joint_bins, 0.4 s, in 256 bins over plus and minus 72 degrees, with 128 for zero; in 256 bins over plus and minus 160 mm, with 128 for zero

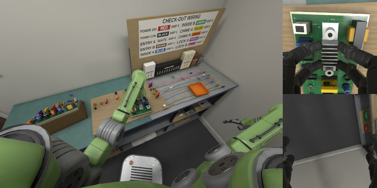R joints 56 -16 89 42 64 -153 -3, 319 -543 126, 0 0 -100, 98 20 0, 126, tips 18 -74 147, 18 74 147, -18 74 147, -18 -74 147. L joints -18 -8 81 37 57 -144 8, 506 54 104, 0 0 -100, -39 92 0, 21, tips 18 18 145, 18 -19 145, -18 -19 145, -18 18 145. Torso joints 735. Base. Camera 108 5 715, 62 5 -79, 9 -100 0

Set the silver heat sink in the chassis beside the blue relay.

128 128 128 128 128 128 128 255 128 128 128 128 128 128 128 128 128 128 128 128 128 126 127 131 127 130 126 12 128 128 128 128 128 128 128 128 128 128 128 128 128 128 128 128
